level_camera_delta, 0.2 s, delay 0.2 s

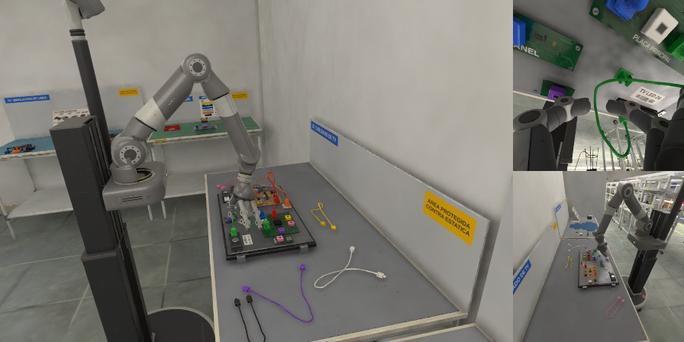R -124 673 1164, -24 94 -25, 58 -7 -81, 22, tips 0 -24 158, 30 124 157, 0 21 160, -30 125 157. Base. Camera 739, -2 36 93, 100 6 0

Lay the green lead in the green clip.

R500499500500500500496t500504500i500500500m500497500r500500500 B500500500
